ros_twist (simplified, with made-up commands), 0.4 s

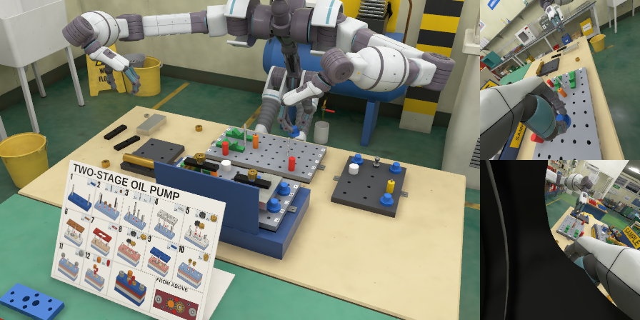R 671 -462 155, -15 0 -99, 4 100 0, 74, tips 22 11 154, 34 105 155, 9 105 155. L 679 208 118, 0 1 -100, -36 93 1, 11, tips 22 -40 153, 34 -71 155, 8 -72 154. Base. Camera 2013 506 877, -78 -29 -55, -35 94 -1

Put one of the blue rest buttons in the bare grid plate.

right_twist: {linear: {x: 0.000, y: 0.000, z: 0.000}, angular: {x: 0.00, y: 0.00, z: 0.00}}
right_gripper: {position: 0.074}
right_thumb: {thumb_x: 0.000, thumb_y: 0.000, thumb_z: 0.000}
right_index: {index_x: 0.000, index_y: 0.000, index_z: 0.000}
right_middle: {middle_x: 0.000, middle_y: 0.000, middle_z: 0.000}
left_twist: {linear: {x: -0.003, y: -0.009, z: -0.097}, angular: {x: -0.01, y: 0.00, z: -0.04}}
left_gripper: {position: 0.000}
left_thumb: {thumb_x: 0.000, thumb_y: 0.000, thumb_z: 0.000}
left_index: {index_x: 0.000, index_y: 0.000, index_z: 0.000}
left_middle: {middle_x: 0.000, middle_y: 0.000, middle_z: 0.000}
cmd_vel: {linear: {x: 0.000, y: 0.000}, angular: {z: 0.000}}
